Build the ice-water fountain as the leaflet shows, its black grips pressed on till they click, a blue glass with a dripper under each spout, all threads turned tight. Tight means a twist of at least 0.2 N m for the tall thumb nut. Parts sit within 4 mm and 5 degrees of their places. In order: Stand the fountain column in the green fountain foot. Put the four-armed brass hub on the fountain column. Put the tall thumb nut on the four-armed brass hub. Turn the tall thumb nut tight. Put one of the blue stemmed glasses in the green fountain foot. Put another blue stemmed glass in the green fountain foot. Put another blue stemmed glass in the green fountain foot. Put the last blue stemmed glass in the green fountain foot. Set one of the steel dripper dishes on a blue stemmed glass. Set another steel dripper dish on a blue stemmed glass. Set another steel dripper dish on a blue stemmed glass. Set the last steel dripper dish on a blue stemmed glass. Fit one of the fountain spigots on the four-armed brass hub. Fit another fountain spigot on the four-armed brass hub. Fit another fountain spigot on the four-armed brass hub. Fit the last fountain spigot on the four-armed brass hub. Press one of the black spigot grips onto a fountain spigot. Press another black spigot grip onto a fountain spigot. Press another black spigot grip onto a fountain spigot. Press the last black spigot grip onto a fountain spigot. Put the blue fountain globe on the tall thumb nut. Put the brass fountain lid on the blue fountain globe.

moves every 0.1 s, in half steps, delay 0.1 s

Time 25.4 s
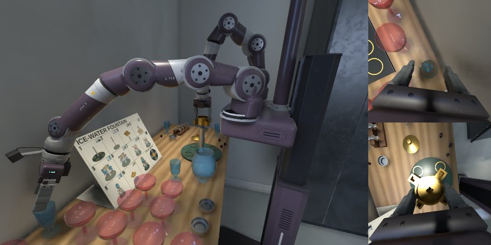C518 R529569488507597523596500471070e552449472 L394596350466591475439500579075e470504374

hold
hold
hold
R502502499
R502500499
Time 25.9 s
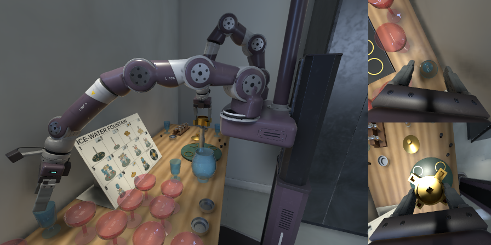C518 R529569487508597524596499471070e552449472 L394596350466591475439500579075e470504374

hold
hold
R505500497
R507500498
R506500500
R508500502
